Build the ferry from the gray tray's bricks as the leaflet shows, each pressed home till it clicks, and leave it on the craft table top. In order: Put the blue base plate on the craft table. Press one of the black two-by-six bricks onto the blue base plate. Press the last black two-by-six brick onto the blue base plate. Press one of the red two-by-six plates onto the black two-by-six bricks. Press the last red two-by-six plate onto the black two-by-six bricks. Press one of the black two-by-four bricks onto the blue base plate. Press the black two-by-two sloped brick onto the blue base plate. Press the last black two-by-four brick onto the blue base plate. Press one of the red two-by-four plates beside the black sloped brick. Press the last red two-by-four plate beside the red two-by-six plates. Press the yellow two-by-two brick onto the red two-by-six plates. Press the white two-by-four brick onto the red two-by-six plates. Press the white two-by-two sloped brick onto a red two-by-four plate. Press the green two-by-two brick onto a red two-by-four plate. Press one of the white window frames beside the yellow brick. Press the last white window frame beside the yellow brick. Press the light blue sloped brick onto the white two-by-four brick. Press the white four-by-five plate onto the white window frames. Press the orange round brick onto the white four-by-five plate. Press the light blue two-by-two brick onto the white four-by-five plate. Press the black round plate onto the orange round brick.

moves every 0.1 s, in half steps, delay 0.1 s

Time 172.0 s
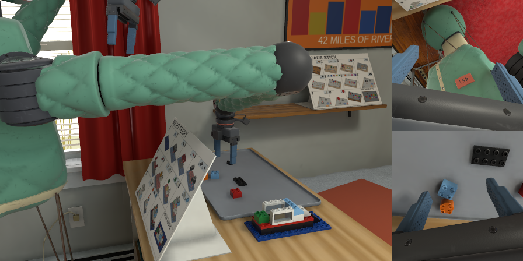C515 R524611570500600500557500418082e546515449 L450505501491597476479474406110e382423608

R447512602500490500500
R446514604500488500500
R448512603502488499500
R449514598502488499500e452534634
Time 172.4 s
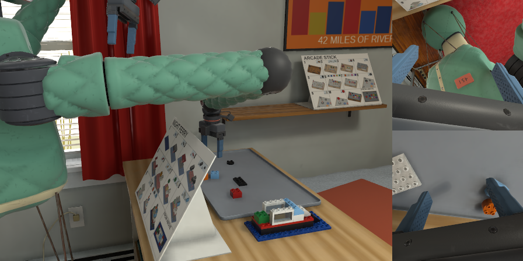C515 R513614593500600499564499423082e541519472 L450505502491597476479474406110e383423608

R454514587502490499500e449534627
R462514573503492501500e451536611
R468516557503494501500e454540597
R476518540502494499500e457544583
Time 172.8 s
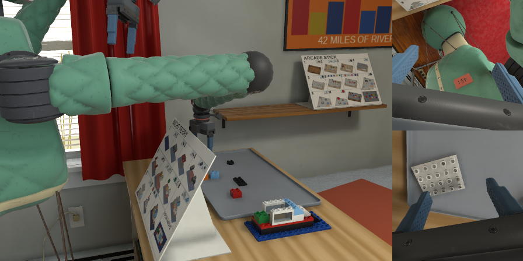C515 R504617610500600500568500427082e534521488 L450505502491597476479474406110e383422607

R485520524
R492518513
hold
R500502500
